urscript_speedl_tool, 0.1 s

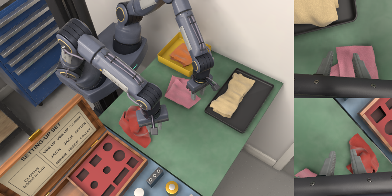R -68 929 477, 0 100 0, -98 0 -20, 30. L 130 1054 702, -5 100 -3, -83 -5 -55, 40. Camera 1091, -9 83 55, 99 10 0

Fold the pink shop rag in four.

speedl(in_tool([0.000, 0.000, 0.000, 0.00, 0.00, 0.00]), a=5) # right
rq_move(185) # right
speedl(in_tool([-0.005, 0.001, 0.017, -0.01, 0.02, -0.50]), a=5) # left
rq_move(171) # left
